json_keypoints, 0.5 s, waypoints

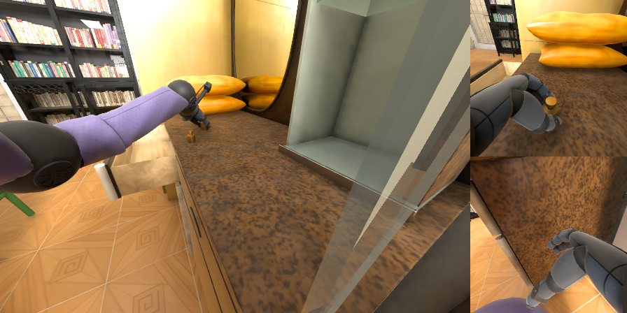R 292 -139 460, -8 74 -66, 100 6 -5, 83, tips 17 -11 104, 26 92 107, 7 92 107. L 822 330 678, 61 -28 -74, -42 -91 -1, 26, tips 17 -18 106, 26 -60 107, 7 -60 107. Head 18 26. Camera 289 28 831, 85 28 -44, 31 -95 0
{"right": {"points": [301.5, -228.8, 539.9, 241.1, -142.7, 462.6, 343.4, -136.3, 457.9], "thumb": [16.7, -10.8, 104.2], "index": [26.3, 91.8, 106.6], "middle": [7.2, 91.8, 106.6]}, "left": {"points": [748.4, 363.3, 766.4, 812.4, 308.6, 677.8, 832.0, 350.6, 678.1], "thumb": [16.7, -18.3, 106.3], "index": [26.3, -60.2, 107.2], "middle": [7.2, -60.2, 107.2]}, "head": [0.314, 0.454]}

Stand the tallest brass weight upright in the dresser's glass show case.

{"right": {"points": [301.5, -228.6, 539.9, 241.1, -142.5, 462.7, 343.4, -136.1, 457.9]}, "left": {"points": [748.8, 363.1, 774.2, 816.7, 316.9, 685.7, 828.3, 341.8, 685.8], "thumb": [18.9, -47.2, 95.7], "index": [26.3, -38.4, 97.5], "middle": [7.2, -47.5, 102.6]}, "head": [0.314, 0.456]}
